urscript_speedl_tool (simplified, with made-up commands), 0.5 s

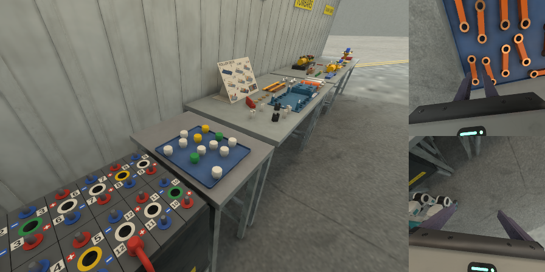R 492 255 210, 0 100 0, 99 0 13, 128. L -769 401 -168, 1 100 0, 73 -1 68, 30. Base. Camera 464, 0 54 84, 100 0 0

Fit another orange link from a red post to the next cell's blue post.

right: speedl(in_tool([0.000, 0.000, 0.000, 0.00, 0.00, 0.00]), a=5)
right: rq_move(0)
left: speedl(in_tool([0.000, -0.020, 0.015, 0.00, 0.01, 0.00]), a=5)
left: rq_move(196)
set_base([0.000, 0.000, 0.000])
